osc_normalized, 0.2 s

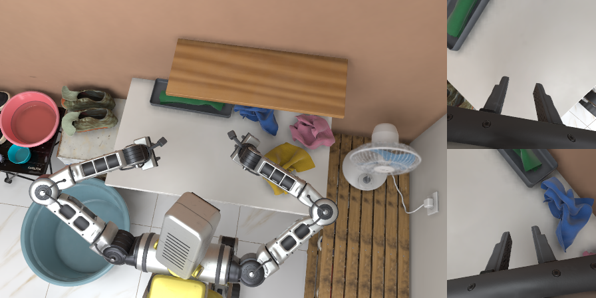R 509 -120 890, 54 23 -81, 78 -49 39, 33. L 415 193 910, 38 -8 -92, -85 -42 -31, 41. Base. Camera -19 -168 2320, 32 7 -94, 16 -99 -2

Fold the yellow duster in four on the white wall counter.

[-0.042, -0.085, 0.024, 0.042, 0.065, -0.155, 0.40, 0.000, 0.000, 0.000, 0.000, 0.000, 0.000, 0.26, 0.000, 0.000, 0.000]
